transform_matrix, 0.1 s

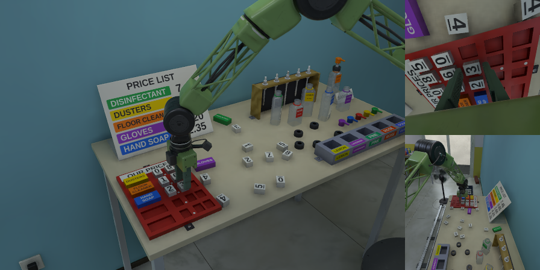R 968 175 853, 0 0 -100, -60 80 0, 43. Base. Camera 787 985 1540, 12 -84 -52, -99 -13 -2
matrix: -0.797 -0.604 -0.001 0.968 -0.604 0.797 -0.001 0.175 0.001 0.000 -1.000 0.853; gripper: 0.043
base: 0.000 0.000 0.000

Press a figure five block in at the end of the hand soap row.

matrix: -0.747 -0.664 -0.001 0.940 -0.664 0.747 -0.001 0.172 0.001 0.000 -1.000 0.875
